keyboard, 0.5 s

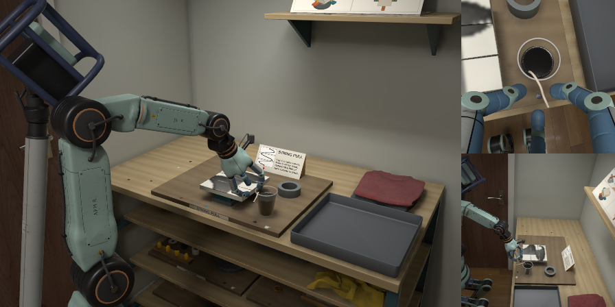R 51 556 1116, 42 86 27, 33 13 -93, 33, tips 0 -25 147, 21 12 147, -21 12 146. Base. Camera 1489, -1 37 93, 100 2 0

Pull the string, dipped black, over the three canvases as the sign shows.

> a20 r89 s13 k1 e1 j2 z27 thumb 0 -5 0 index 5 2 0 middle -4 3 0
